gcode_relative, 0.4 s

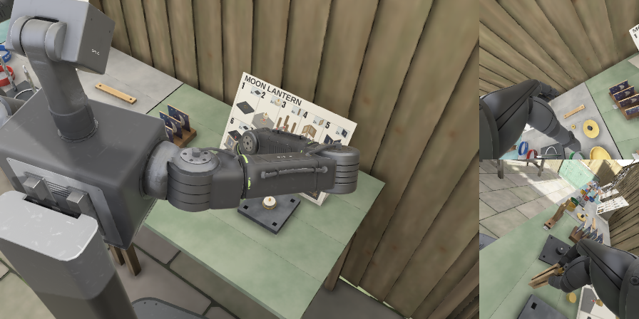R 385 -148 973, -13 -8 -99, 24 96 -11, 7, tips 13 25 105, 13 51 105, 6 37 52, -8 35 47, -18 35 43. L 503 362 1276, 0 0 -100, -100 0 0, 81, tips 13 10 103, 18 -89 104, 3 -90 105, -11 -90 102, -24 -88 86. Base. Camera -366 -459 2020, 61 22 -76, 35 -94 1

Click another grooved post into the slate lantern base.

T1 G91 G1 X8.4 Y-87.0 Z-15.2 A-1.3 B2.0 C0.0 S0.0
T2 G91 G1 X0.0 Y-0.3 Z0.1
